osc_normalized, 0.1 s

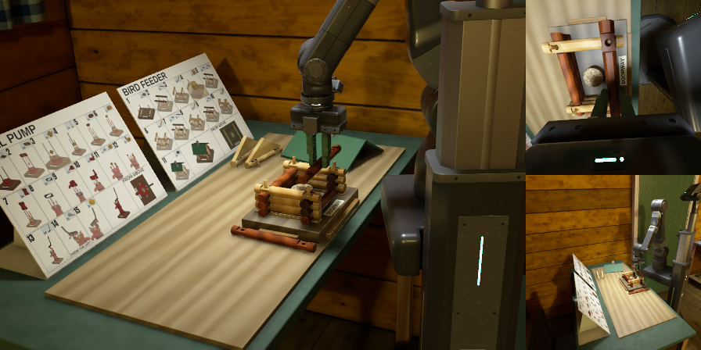R 129 266 151, 0 0 -100, -39 -92 0, 19. Base. Camera -1163 256 669, 92 9 -39, 8 -100 -6

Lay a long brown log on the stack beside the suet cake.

[0.001, -0.004, -0.016, 0.000, 0.000, 0.000, 0.72, 0.000, 0.000, 0.000]
